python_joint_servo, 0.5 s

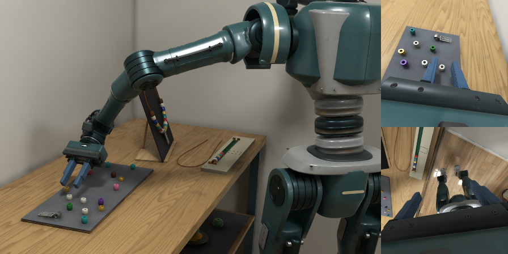R joints 97 4 -73 110 103 -103 108, 284 49 361, 0 0 -100, 0 -100 0, 110. L joints -18 76 -21 71 49 -91 -38, 111 714 55, -68 46 -57, 56 83 -2, 31. Torso joints 496. Base. Camera -1216 732 601, 93 -24 -28, -24 -97 4
right.servo_j([1.695, 0.075, -1.280, 1.922, 1.795, -1.806, 1.893])
right.gripper.move(0.110)
left.servo_j([-0.311, 1.334, -0.361, 1.240, 0.851, -1.584, -0.660])
left.gripper.move(0.031)
torso.move(0.496)
base.move(0.000, 0.000, 0.000)

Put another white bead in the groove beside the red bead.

right.servo_j([1.695, 0.074, -1.280, 1.921, 1.795, -1.806, 1.893])
left.servo_j([-0.246, 1.260, -0.392, 1.173, 0.778, -1.570, -0.680])
